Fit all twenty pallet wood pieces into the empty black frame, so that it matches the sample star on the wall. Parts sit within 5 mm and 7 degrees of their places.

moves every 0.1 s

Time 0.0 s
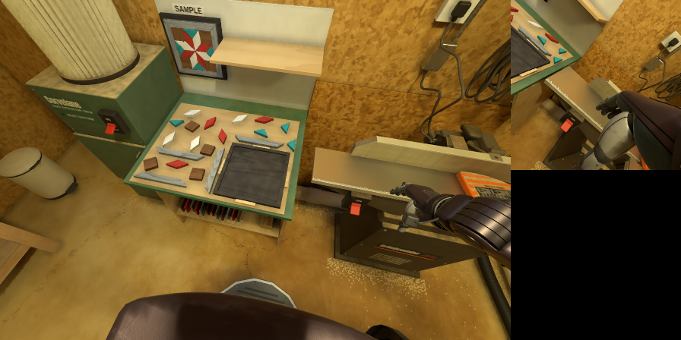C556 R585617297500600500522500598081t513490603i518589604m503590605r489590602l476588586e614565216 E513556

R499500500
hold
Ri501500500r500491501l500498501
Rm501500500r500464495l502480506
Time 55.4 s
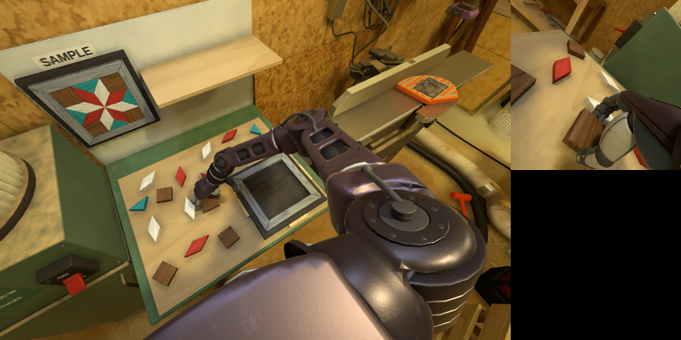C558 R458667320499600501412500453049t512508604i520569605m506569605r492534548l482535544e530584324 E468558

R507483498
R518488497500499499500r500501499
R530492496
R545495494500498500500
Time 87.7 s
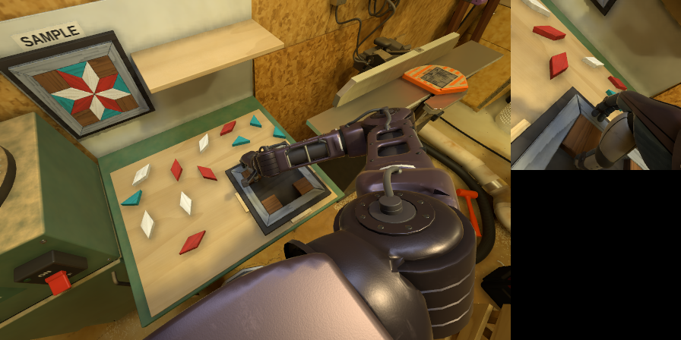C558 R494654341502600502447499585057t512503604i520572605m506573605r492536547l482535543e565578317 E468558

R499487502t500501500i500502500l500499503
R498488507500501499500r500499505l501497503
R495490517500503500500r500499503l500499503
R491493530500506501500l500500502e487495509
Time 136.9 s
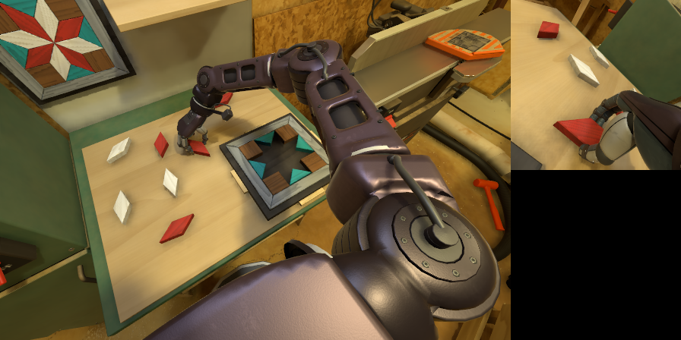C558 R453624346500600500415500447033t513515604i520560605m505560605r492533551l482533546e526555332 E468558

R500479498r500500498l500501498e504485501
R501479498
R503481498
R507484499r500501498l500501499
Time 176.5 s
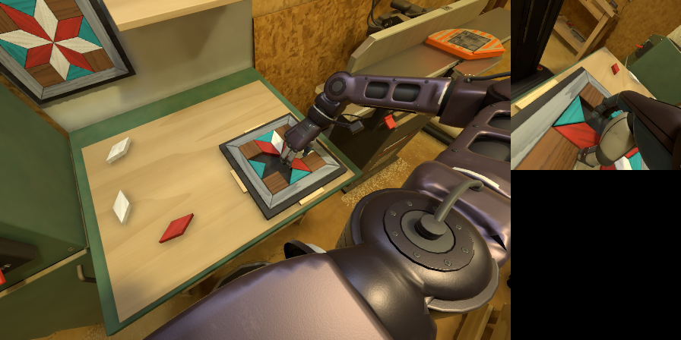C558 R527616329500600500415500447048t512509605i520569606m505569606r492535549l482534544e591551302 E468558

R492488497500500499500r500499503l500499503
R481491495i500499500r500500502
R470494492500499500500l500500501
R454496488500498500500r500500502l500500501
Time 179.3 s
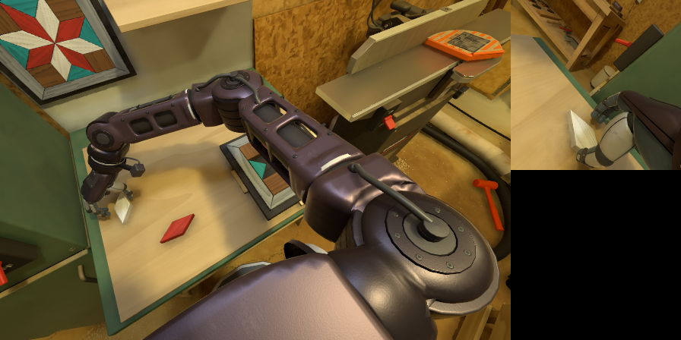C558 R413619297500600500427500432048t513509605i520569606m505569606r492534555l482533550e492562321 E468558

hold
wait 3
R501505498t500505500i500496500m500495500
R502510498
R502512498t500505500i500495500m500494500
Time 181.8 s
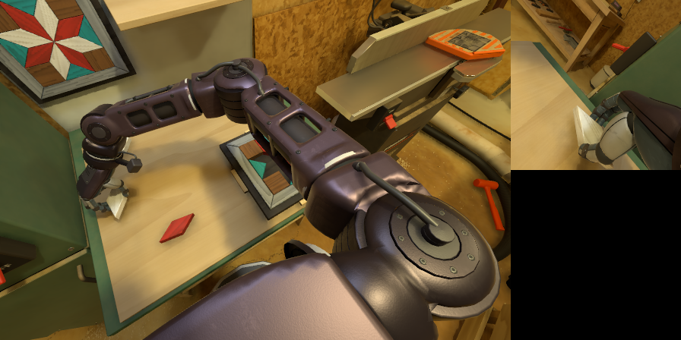C558 R415613298501600501426501433033t513515604i520560605m505560605r492535548l482535543e494556323 E468558

R529491511500517500500
R546495518500525500500
R557498522500531500500r499501499
R563499524500535500500
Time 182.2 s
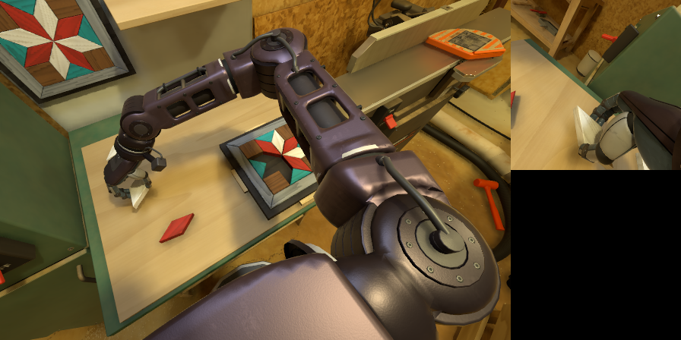C558 R430611304500600501409501458033t513515604i520560605m505560605r492535547l482535543e512548330 E468558

R564499523499537500500
R564499523499537500500
R563499524500536499500
R563499525500536499500
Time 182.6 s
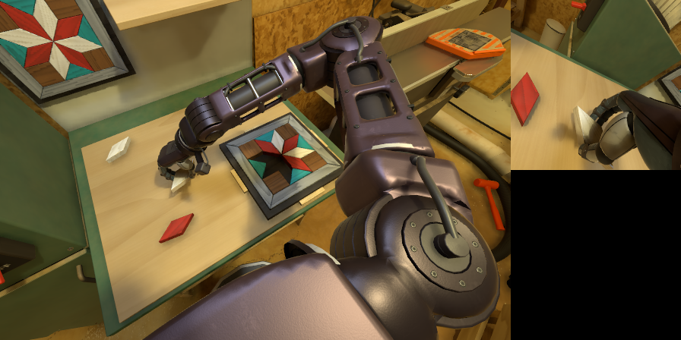C558 R452611313500600500400500500033t513515604i520560605m505560605r491536547l482535543e540547332 E468558

R562500525500536499500
R563500525500537499500e562507479
R563500525500536499500e556502475
R564500526500537498500
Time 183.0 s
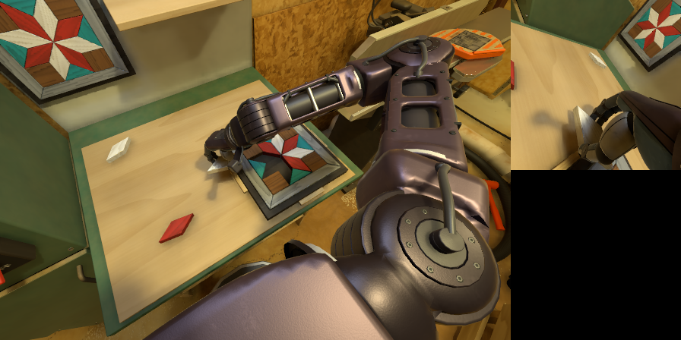C558 R480611324499600500415500552033t513515604i520560605m505560605r491536547l482535543e565550324 E468558

R562501525500535498500
R552504521501530498500
R539508516501522499500
R524511510500514499500
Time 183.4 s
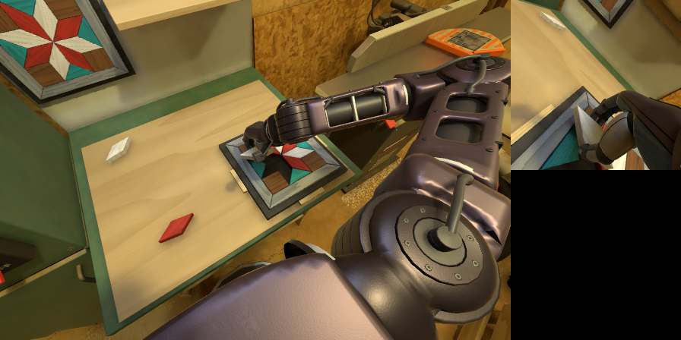C558 R500612332499600500442499581033t513515604i520560605m505560605r491536547l482535543e580551314 E468558

R513511506500508499500
R505507502
R501503501
hold
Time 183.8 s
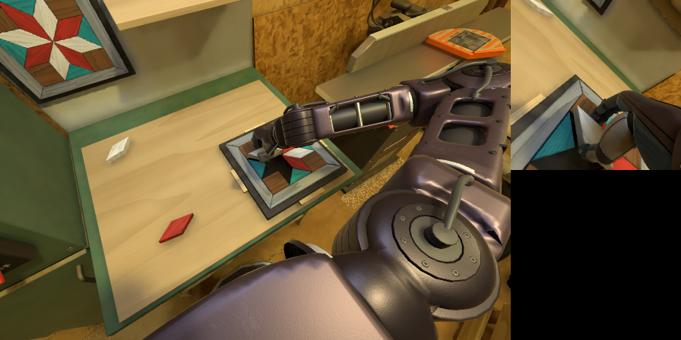C558 R504615334500600500448500585033t513515604i520560605m505560605r491536547l482535543e582552312 E468558

hold
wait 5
R498502500
R497504500500499500500
R498505500
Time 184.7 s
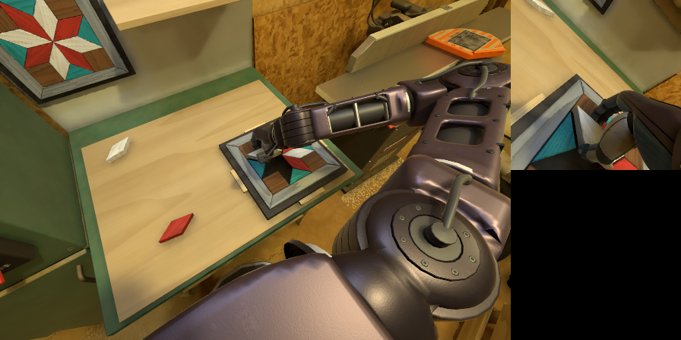C558 R503616334500600500447500585033t513515604i520560605m505560605r491536547l482535543e581553313 E468558

R499504500500499500500
R500504500
R499504499
R499504499
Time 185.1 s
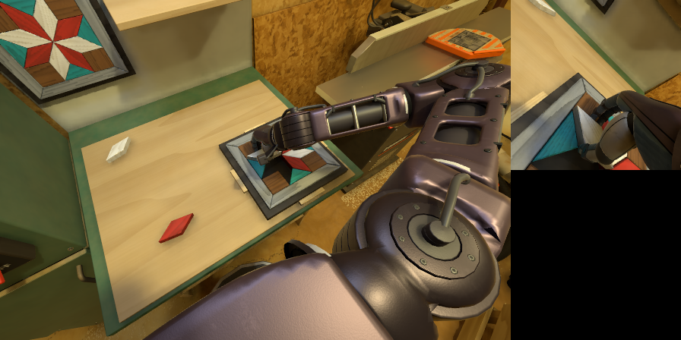C558 R503617334500600500447500585033t513515604i520560605m505560605r491536547l482535543e581553313 E468558

R499503499
R499502499500499500500
R498500499
hold
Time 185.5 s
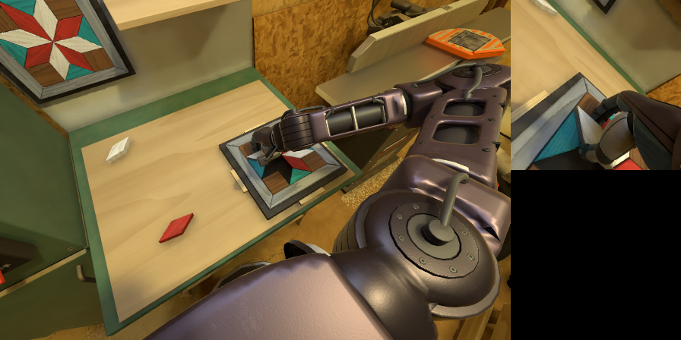C558 R503618334500600500446500584033t513515604i520560605m505560605r491536547l482535543e581553313 E468558

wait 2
Rt500509498i499496499m500496499
R499498499t500501500i500500501m500499500
R499497499t500498500i500502500m500502500
R500495500t500496500i500504500m500504500
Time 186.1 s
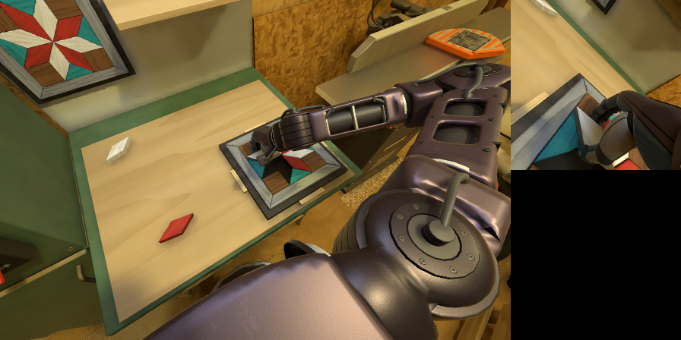C558 R503618334500600500446500584037t513513604i520562606m505562605r491536547l482535543e581553313 E468558

R500492500t500494500i500508499m500509500r500500501l500500501
R499488499m500507500r501497503l500499503
R496487499t500498500i500504500r500498505
R491488500500499500500r500499503l501499504
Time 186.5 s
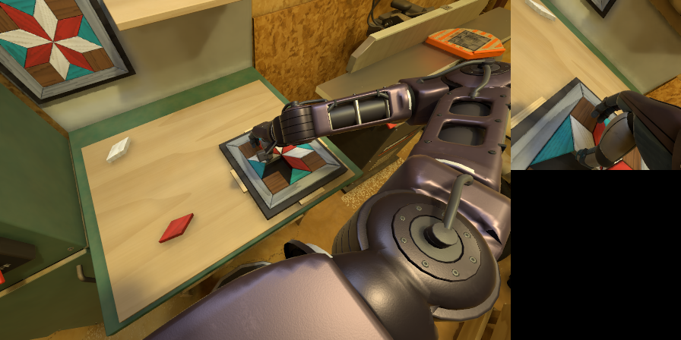C558 R502613334500600500446500584049t513508604i520569605m505569605r492533551l482534546e581552313 E468558

R481491502t500501500r500500502l500500503
R468494503500498500500r500500502e470495523
R452497504500497500500e454497531
R439499506500496499500r500500502l501500501e441497535
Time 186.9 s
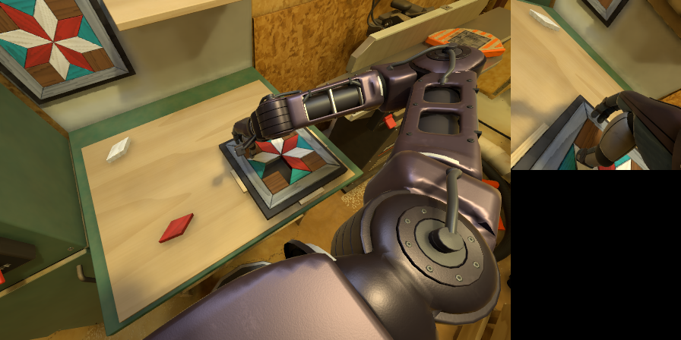C558 R488611335500600500443500582048t513509604i520570605m505570605r492533553l481534548e571551321 E468558

R433500506500496500500r500500502
R433499506501496500500
R433499505501496501500r500500501l500499501
R433500505500496500500
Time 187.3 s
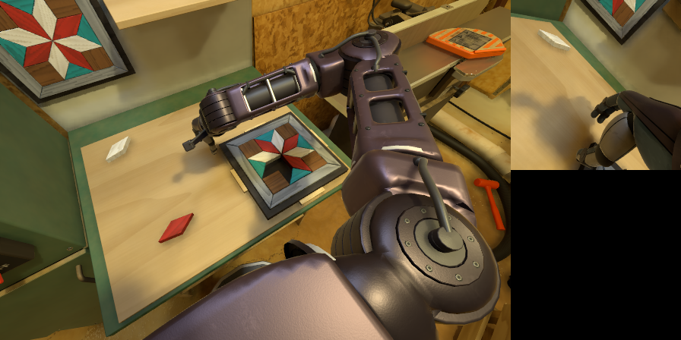C558 R462611338501600500439500579048t513509604i520570605m505570605r492533555l482533550e545551331 E468558

R433500505500496500500e439501506
R433499505500496501500e439500501
R433499505501495501500e440501496
R433500505501495501500e439505491
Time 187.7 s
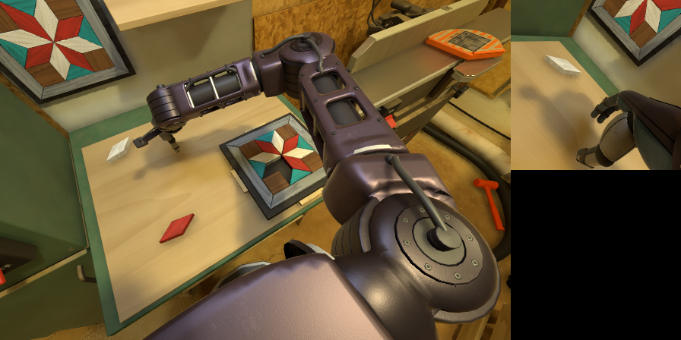C558 R436612340501600499434501575048t513509604i520569605m505570605r492533555l482533550e520552332 E468558

R433500506501496501500e438505486
R433500506501496501500
R432499506501496501500
R434500506501496501500
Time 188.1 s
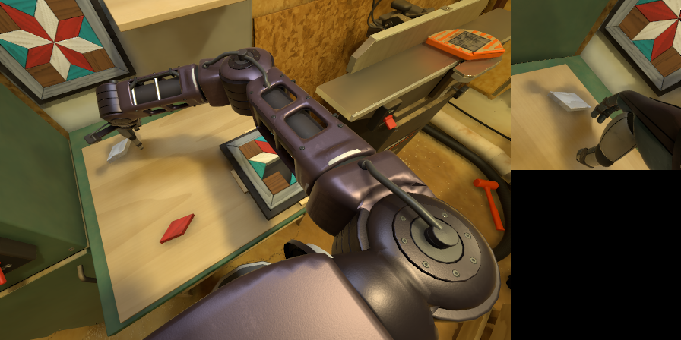C558 R413612342501600499431501572048t513509604i520569605m505570605r492533555l482533550e496554324 E468558

R446505505501497501500
R460510504501497501500
R476516503
R487517502
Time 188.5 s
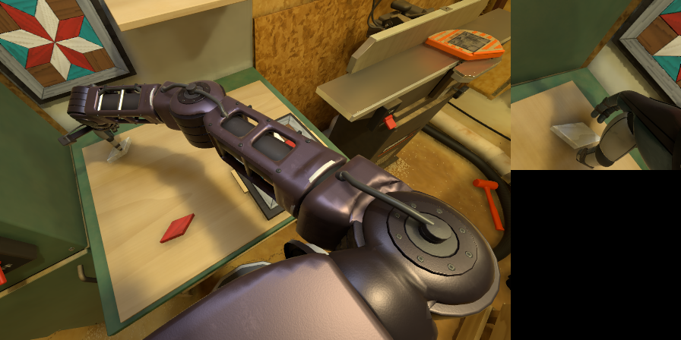C558 R396616343501600499428501569048t513509604i520569605m505570605r492533555l482533550e478560311 E468558

R496512501
hold
R501500501
hold
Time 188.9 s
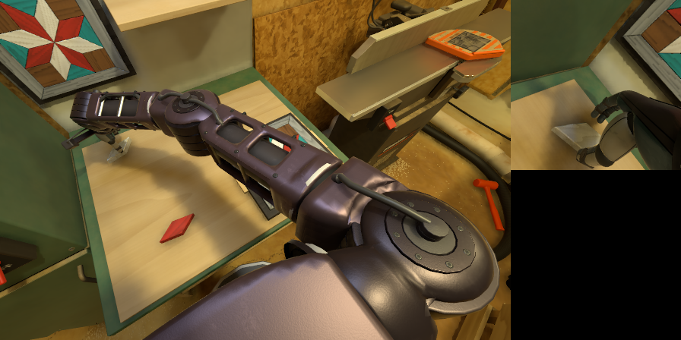C558 R395618344500600500428500569048t513509604i520569605m505570605r492533555l482533550e475562308 E468558

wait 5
R501499499
hold
hold
hold
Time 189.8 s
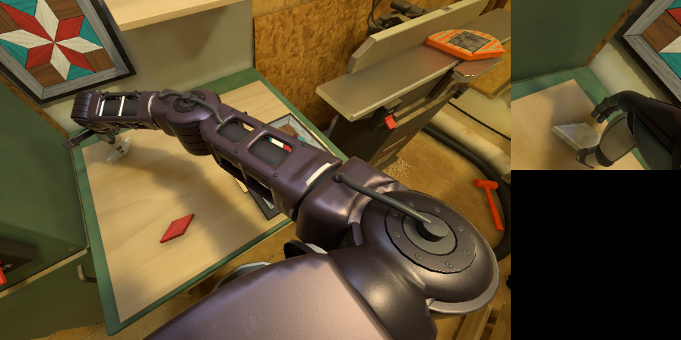C558 R395618344500600500428500569048t513509604i520569605m505570605r492533555l482533550e476562309 E468558

R501506501t500505500i500495500m500495500
R501512502
R501514501t500505500i500495500m500495500
R500511499t500504500i500495500m500495500
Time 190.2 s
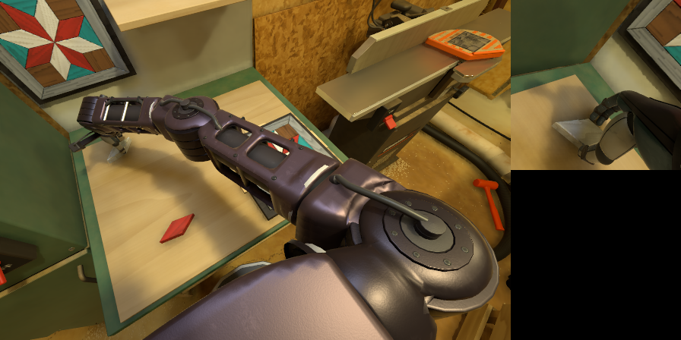C558 R395623345500600500428500569038t513514605i520564605m505564605r492533555l482533550e475564307 E468558

R500506499t500504500i500495500m500495500
R500503499t500499500i500494500m500495500
Rt500504499i500498499m500499499
Rt501512498i499497499m500497498r500501498l501500498
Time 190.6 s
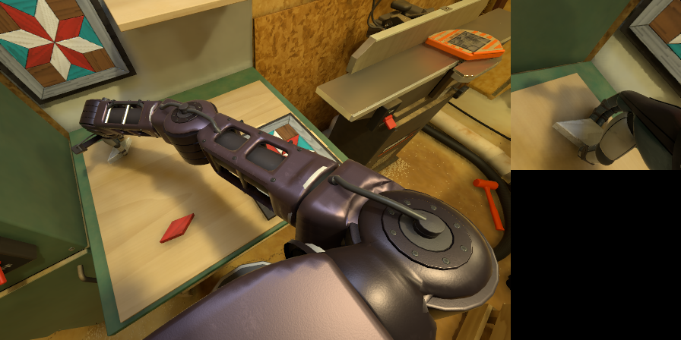C558 R395624345500600500428500569035t513514604i520561605m505561605r492533555l482533550e474565306 E468558

Rt501519496i499495499m500495498r500500497
Ri499493499m500493499
Ri499491498m500492498r500500498l501500498
Rr500500498
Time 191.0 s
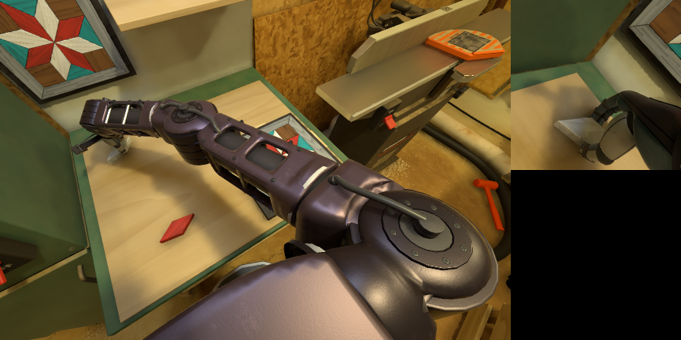C558 R395624345500600500428500569033t513516604i520561605m505562605r492534552l483533547e474565306 E468558

Rr500500498l500500498
R500499499r500500498l500500498
R500492499
R500484499r500501498l500501498
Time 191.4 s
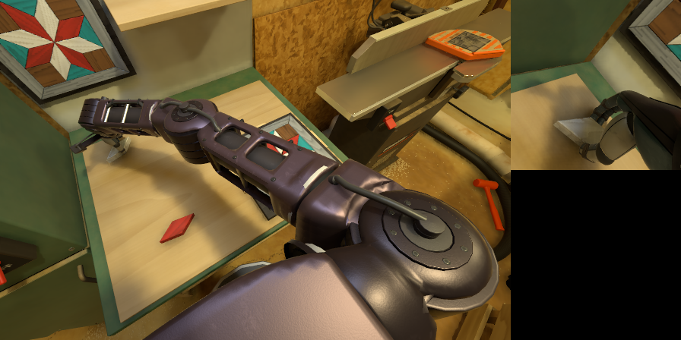C558 R395622345500600500428500569033t513516604i520561605m505561605r492533550l482533545e475565306 E468558

R500479499
R501479498
R504481498
R508483498500499500500t502516497r500501499l500501499
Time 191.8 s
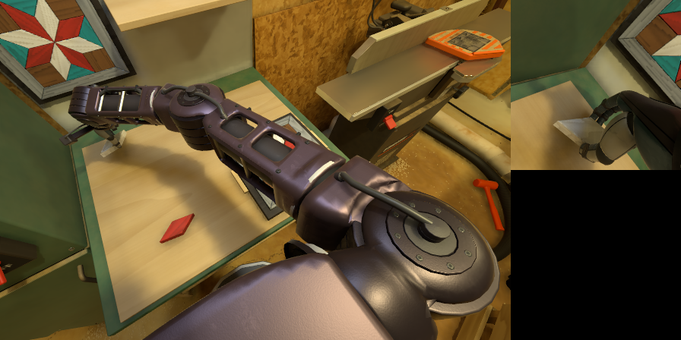C558 R396615344500600500428500569033t513516604i520561605m505561605r492534548l482534544e477560310 E468558

R519487496500498500500
R532491495500496500500
R549495492500494500500
R561498490499492500500r499501499
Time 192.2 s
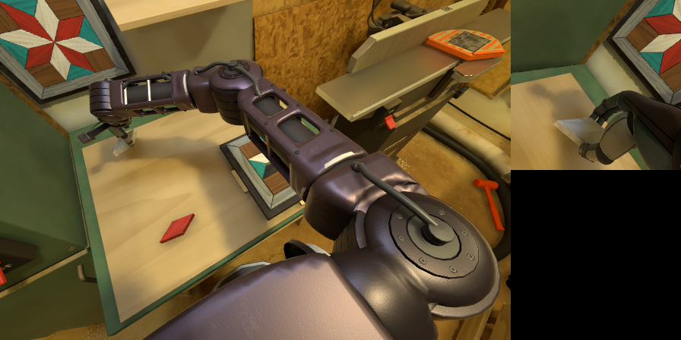C558 R410612342500600501424499565033t513516604i520561605m505561605r492535547l482535543e492557322 E468558

R568499488499491500500
R570500488499491499500
R569500487499491499500
R569500488499492499500e569495508
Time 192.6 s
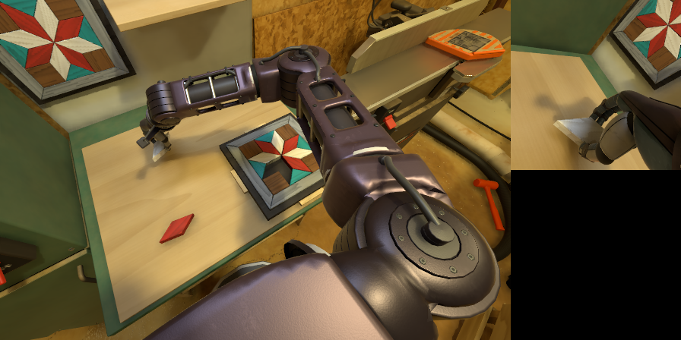C558 R437612338499600501417499556033t513516604i520561605m505561605r491536547l482535543e520557331 E468558

R569500488499492499500e569493502
R569500488500491499500e571492496
R569500487499491499500
R568500488499491499500
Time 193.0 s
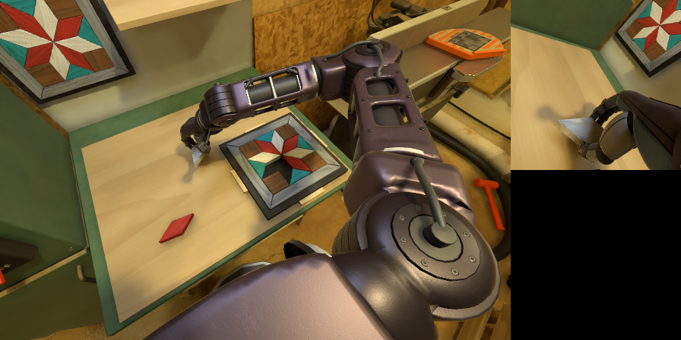C558 R460611334500600501412499547033t513516604i520561605m505561605r491536547l482535543e547554330 E468558

R568500488499491499500
R568500488500491499500
R569500488500491499500
R569500488499491500500
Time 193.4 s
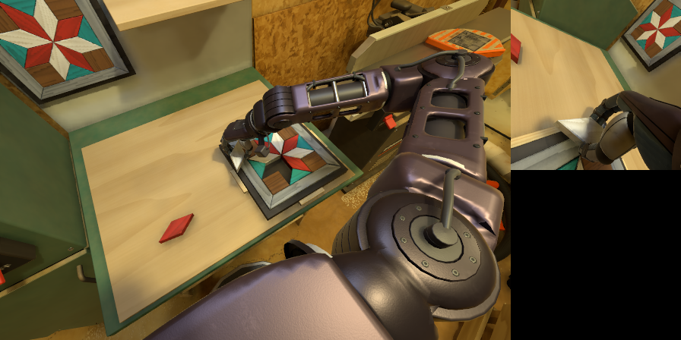C558 R490611330500600501406500535033t513516604i520561605m505561605r491536547l482535543e574552319 E468558

R569501488499491500500
R566501489499492500500
R555504491500493499500
R541507493500494499500
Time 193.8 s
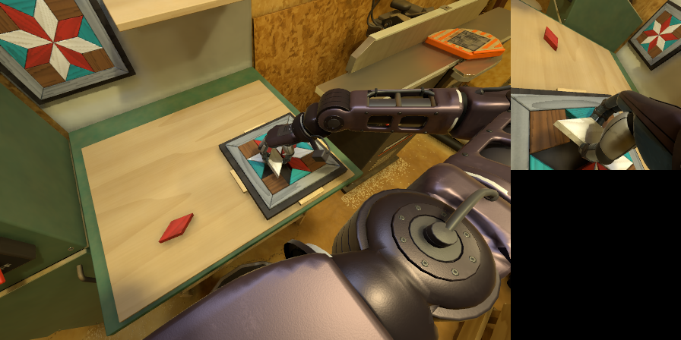C558 R513612326500600501403499525033t513516604i520561605m505561605r491536547l482535543e594551298 E468558

R525510496t500517497i500492499
R514511498
R505508499
hold
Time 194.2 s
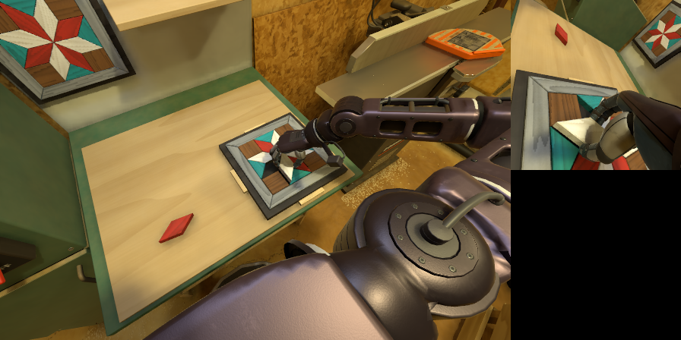C558 R519615325500600500403500523033t512516605i521561605m506561605r491536547l482535543e597550292 E468558

hold
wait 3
R498500500t502517496m499492498
hold
hold
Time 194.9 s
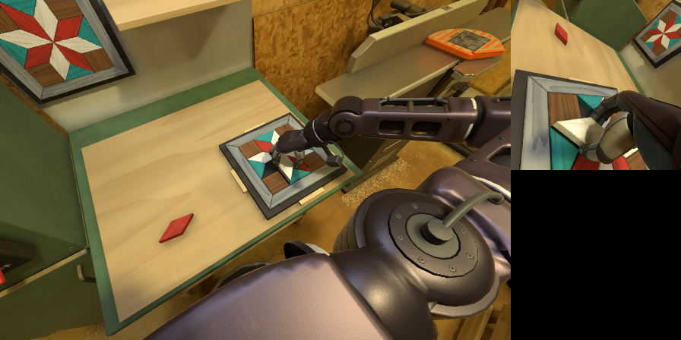C558 R519616325500600500403500523033t512516604i521561606m505562605r491536547l482535543e597550293 E468558

hold
R499501500
R499502500499501501500
R499504500
R499504500
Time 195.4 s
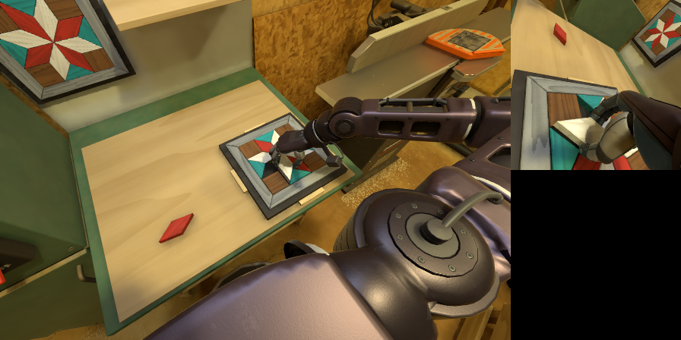C558 R519616325499600499403499524033t513516604i521561606m505562605r491536547l482535543e597550293 E468558

R499504500
R499504500
R499504499
R499503498
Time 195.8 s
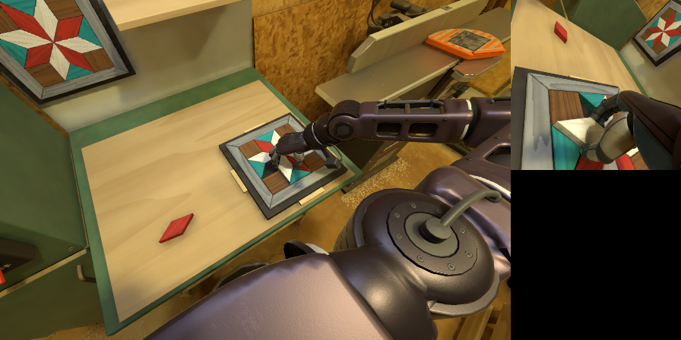C558 R519618325499600499403499524033t513516604i521561606m505562605r491536547l482535543e597550293 E468558

R499502497
R499501497
hold
hold
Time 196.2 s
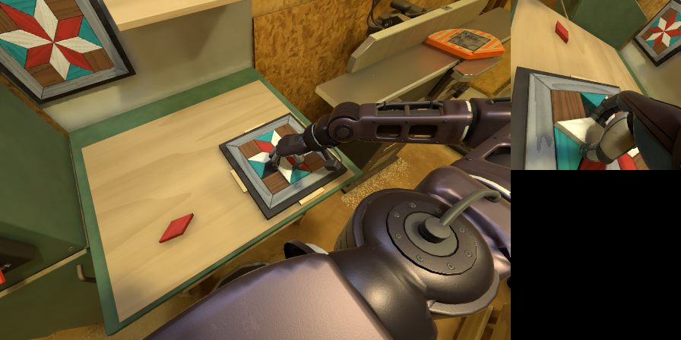C558 R519619324499600500403500524033t512516604i521561606m505562605r491536547l482535543e597550293 E468558

Rt503516497
hold
hold
R499500499t501508499i499496499m500496499
R499499499t499500500i500499500m500500501
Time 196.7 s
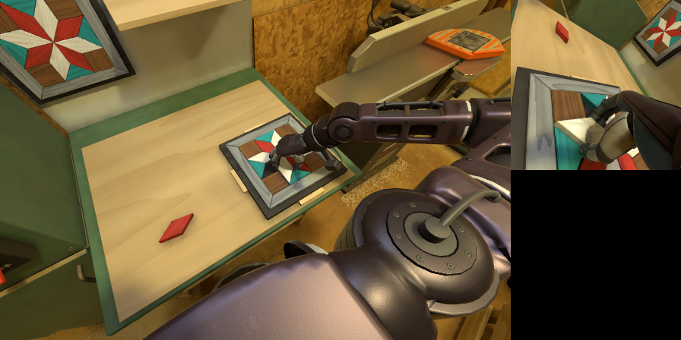C558 R519618324500600499403500524033t513516605i520561606m505562605r491536547l482535543e597550293 E468558

R499498500t500498500i500502500m500502500
R499495500t500496500i500504500m500504500
R499491500t500494500i500509500m500508500r500500501l500500501
R499488499i500506500m500506500r501497503l501498502
